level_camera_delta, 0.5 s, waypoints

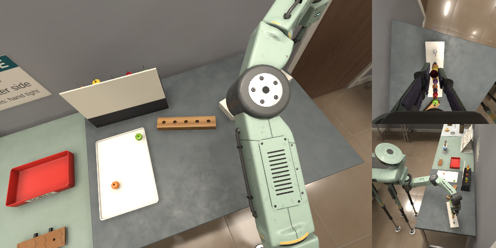R 286 436 508, 0 100 -1, 54 0 -84, 18. Base. Camera 1486, -8 88 48, 100 10 0

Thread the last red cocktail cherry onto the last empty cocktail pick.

R531505515500497500497 B500500500
